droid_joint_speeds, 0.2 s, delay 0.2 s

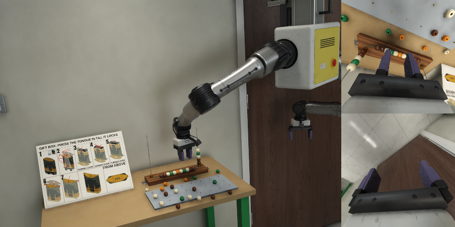R joints -41 4 -5 130 0 -89 58, 140 -220 850, 0 0 -100, 78 62 0, 94. L joints 39 67 -73 94 68 -61 16, 411 452 891, 0 -1 -100, 23 97 -1, 34. Torso joints 504. Base. Camera -705 1537 1503, 72 -65 -24, -69 -72 -9

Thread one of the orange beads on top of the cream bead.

[0.00, 0.00, 0.00, 0.00, 0.00, 0.00, 0.00, 0.00, -0.11, -0.20, -0.03, -0.38, 0.02, 0.19, -0.30, 0.64, 0.001, 0.000, 0.000, 0.00]
